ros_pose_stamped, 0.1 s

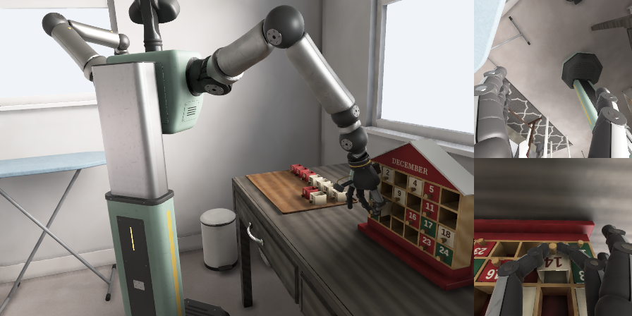R 49 -738 895, 18 -25 -95, 73 68 -4, 7, tips 0 -13 144, 23 77 145, 0 11 146, -23 78 145. L 359 430 1197, 0 0 -100, 0 -100 0, 126, tips 0 76 145, 23 -74 147, 0 -74 147, -23 -74 147. Base. Camera -940 -756 1303, 88 41 -24, 40 -91 -5
right_pose: {position: {x: 0.0490, y: -0.7382, z: 0.8948}, orientation: {x: 0.392, y: 0.907, z: -0.078, w: 0.133}}
right_gripper: {position: 0.0067}
right_thumb: {thumb_x: 0.0000, thumb_y: -0.0130, thumb_z: 0.1445}
right_index: {index_x: 0.0230, index_y: 0.0772, index_z: 0.1451}
right_middle: {middle_x: 0.0000, middle_y: 0.0114, middle_z: 0.1462}
right_ring: {ring_x: -0.0230, ring_y: 0.0777, ring_z: 0.1452}
left_pose: {position: {x: 0.3588, y: 0.4302, z: 1.1968}, orientation: {x: 1.000, y: 0.000, z: -0.001, w: 0.000}}
left_gripper: {position: 0.1261}
left_thumb: {thumb_x: 0.0000, thumb_y: 0.0757, thumb_z: 0.1449}
left_index: {index_x: 0.0230, index_y: -0.0740, index_z: 0.1466}
left_middle: {middle_x: 0.0000, middle_y: -0.0740, middle_z: 0.1466}
left_ring: {ring_x: -0.0230, ring_y: -0.0740, ring_z: 0.1466}
base: {forward: 0.0000, left: 0.0000, turn_left: 0.000}

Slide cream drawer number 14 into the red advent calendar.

right_pose: {position: {x: 0.0556, y: -0.7407, z: 0.8981}, orientation: {x: 0.413, y: 0.901, z: -0.071, w: 0.110}}
right_gripper: {position: 0.0000}
right_thumb: {thumb_x: 0.0000, thumb_y: -0.0030, thumb_z: 0.1404}
right_index: {index_x: 0.0230, index_y: 0.0776, index_z: 0.1450}
right_middle: {middle_x: 0.0000, middle_y: -0.0036, middle_z: 0.1393}
right_ring: {ring_x: -0.0230, ring_y: 0.0779, ring_z: 0.1450}
left_pose: {position: {x: 0.3594, y: 0.4297, z: 1.1968}, orientation: {x: 1.000, y: 0.000, z: -0.001, w: 0.000}}
base: {forward: 0.0001, left: -0.0001, turn_left: 0.000}
